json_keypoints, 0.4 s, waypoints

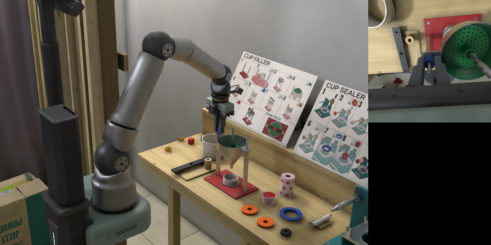R 544 68 209, 0 1 -100, 1 -100 -1, 17. Camera -679 -1346 1075, 55 73 -41, 80 -60 0
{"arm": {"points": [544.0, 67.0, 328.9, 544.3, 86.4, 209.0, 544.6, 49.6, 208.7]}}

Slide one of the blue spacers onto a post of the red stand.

{"arm": {"points": [544.0, 67.1, 322.7, 544.3, 95.0, 203.0, 544.8, 41.3, 202.5]}}
